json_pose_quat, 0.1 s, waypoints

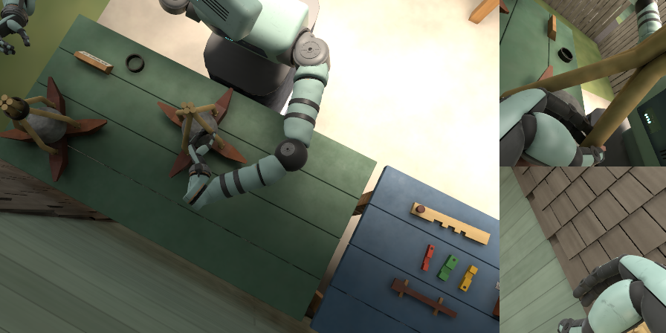R 511 -453 401, 31 94 11, 81 -32 48, 27, tips 13 20 105, 18 59 105, 3 59 105. L 447 53 182, -99 14 -10, 8 90 42, 13, tips 13 -26 105, 18 -51 106, 3 -52 105. Base. Camera 660 311 1370, -15 -8 -99, -46 89 -1
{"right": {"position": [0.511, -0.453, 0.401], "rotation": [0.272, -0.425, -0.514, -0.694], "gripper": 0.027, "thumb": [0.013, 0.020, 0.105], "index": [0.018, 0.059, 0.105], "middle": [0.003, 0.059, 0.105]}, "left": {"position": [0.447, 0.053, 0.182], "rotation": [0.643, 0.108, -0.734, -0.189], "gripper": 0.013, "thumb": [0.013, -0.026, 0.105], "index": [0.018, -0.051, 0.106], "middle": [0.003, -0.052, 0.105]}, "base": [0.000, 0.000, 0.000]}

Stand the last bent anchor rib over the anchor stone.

{"left": {"position": [0.448, 0.053, 0.178], "rotation": [0.644, 0.109, -0.733, -0.190], "gripper": 0.014, "thumb": [0.013, -0.024, 0.105], "index": [0.018, -0.052, 0.106], "middle": [0.003, -0.053, 0.105]}}
